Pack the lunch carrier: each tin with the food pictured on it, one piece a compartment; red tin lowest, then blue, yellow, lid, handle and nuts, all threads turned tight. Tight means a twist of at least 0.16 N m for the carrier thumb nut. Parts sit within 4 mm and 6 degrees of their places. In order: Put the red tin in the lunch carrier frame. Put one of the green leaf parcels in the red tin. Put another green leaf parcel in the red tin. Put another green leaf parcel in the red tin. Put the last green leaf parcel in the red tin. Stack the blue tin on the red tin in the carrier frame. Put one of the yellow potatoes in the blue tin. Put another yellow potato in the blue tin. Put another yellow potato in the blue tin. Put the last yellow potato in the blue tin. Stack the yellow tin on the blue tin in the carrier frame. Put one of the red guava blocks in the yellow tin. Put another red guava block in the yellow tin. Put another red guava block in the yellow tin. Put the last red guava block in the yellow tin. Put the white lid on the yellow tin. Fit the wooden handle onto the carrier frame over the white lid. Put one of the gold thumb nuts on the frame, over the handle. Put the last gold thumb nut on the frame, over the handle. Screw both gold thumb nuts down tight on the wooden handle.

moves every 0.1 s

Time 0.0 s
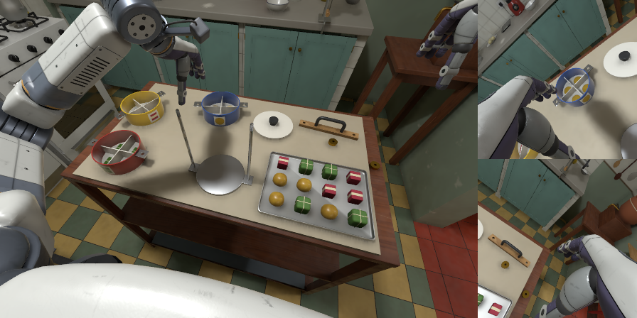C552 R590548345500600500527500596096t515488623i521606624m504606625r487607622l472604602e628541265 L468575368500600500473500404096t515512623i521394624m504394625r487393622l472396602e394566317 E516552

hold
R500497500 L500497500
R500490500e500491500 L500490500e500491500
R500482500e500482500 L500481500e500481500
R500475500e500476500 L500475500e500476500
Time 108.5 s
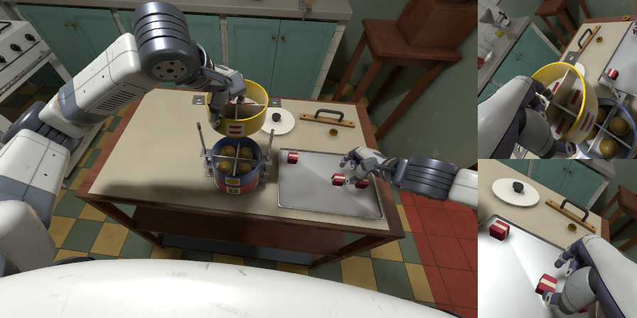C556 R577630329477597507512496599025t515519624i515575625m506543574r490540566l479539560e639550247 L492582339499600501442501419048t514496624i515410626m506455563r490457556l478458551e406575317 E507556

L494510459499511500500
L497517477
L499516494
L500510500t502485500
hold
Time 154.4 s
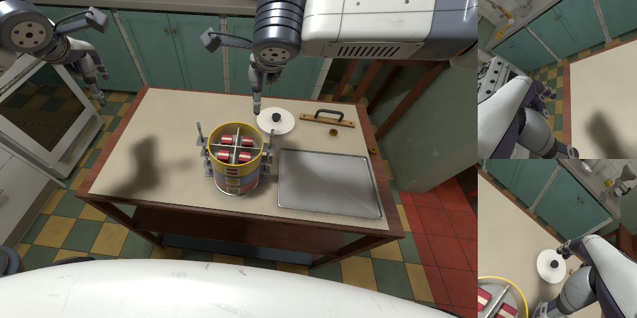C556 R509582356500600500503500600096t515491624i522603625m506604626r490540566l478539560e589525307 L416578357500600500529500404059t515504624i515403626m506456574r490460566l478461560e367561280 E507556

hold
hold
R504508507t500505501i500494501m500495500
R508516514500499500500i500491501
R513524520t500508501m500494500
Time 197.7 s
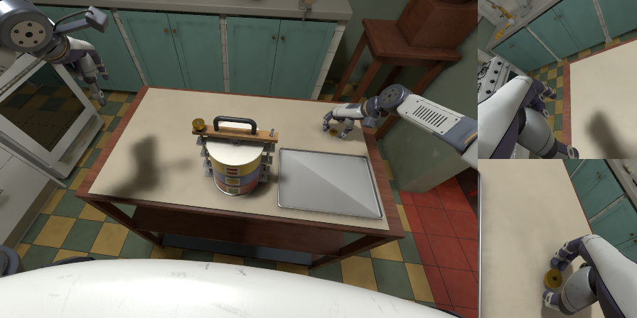C556 R586642380500600500429500571040t515519624i524575626m507574625r490540566l478539559e615569289 L416578357500600500529500404059t515504624i515403626m506456574r490460566l478461560e367561280 E507556

hold
hold
Rt500504500i499493499m500495500
Ri499493499
Rt500503500i500494500m500495500
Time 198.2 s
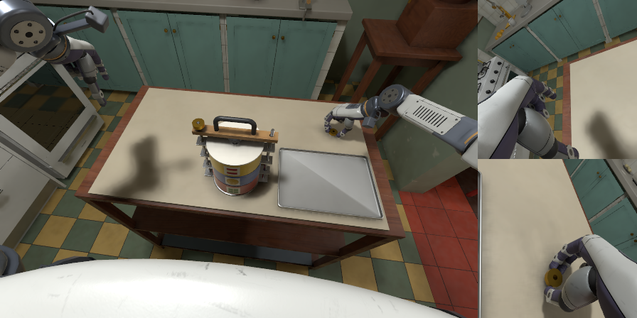C556 R586642380500600500429500571026t515525624i524565625m507566625r490540566l478539559e615569289 L416578357500600500529500404059t515504624i515403626m506456574r490460566l478461560e367561280 E507556

Rt500504500i500501500m500495500
Rt500499500i500501500m500495500
Rt501503499i500498499m500499499
Rt501508498i500495499m500498498r500501498l501500499
Rr500500497l501500497
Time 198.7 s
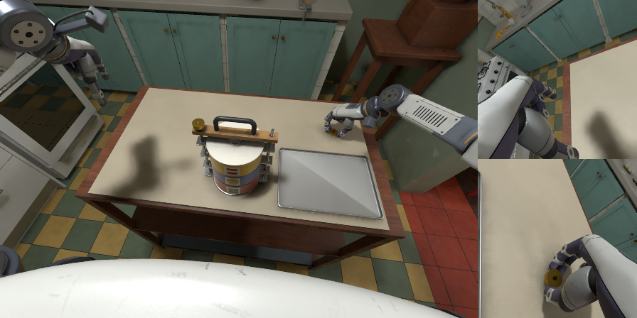C556 R586642380500600500429500571024t515526624i524564625m507564625r490540565l479539559e615569289 L416578357500600500529500404059t515504624i515403626m506456574r490460566l478461560e367561280 E507556

R499498500t500506499
R499495500t500507499r500500497
R500490500r500500497l500500498
R501485500l500500498
R501483500i499496499m499497499r500500497l500501498e504489499
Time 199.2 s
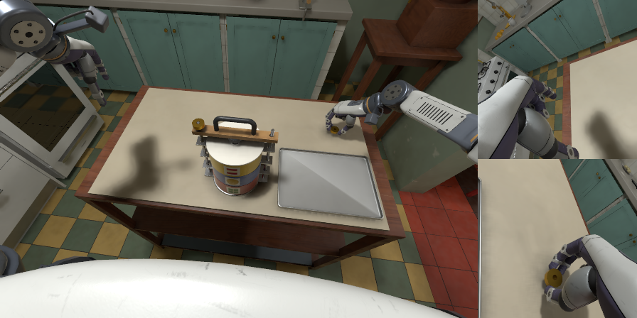C556 R586638380500600500429500571024t515526624i524564625m507565625r490540561l479539555e616567288 L416578357500600500529500404059t515504624i515403626m506456574r490460566l478461560e367561280 E507556

R500485500t501507498l501501498e504488498
R500491500r500501498l501501498
Rr500501498l500501498
hold
Rr499501499
hold
Li500499500m500500501
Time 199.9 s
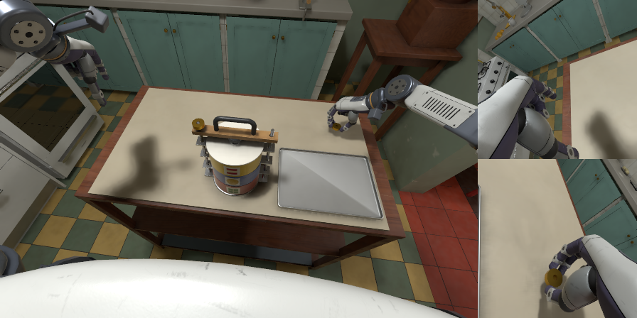C556 R586635380500600500429500571023t515526624i524564625m506565625r490541557l478541552e617564288 L416578357500600500529500404059t515504624i515403626m506456574r490460566l478461560e367561280 E507556

Rt500507499r500502499 Lt500502500i502497500m500499512
Lt500505500i505494500m499488533
Lt500507499i507493499m499459547
Lt500506499i507495499m500446538
Lm501451517
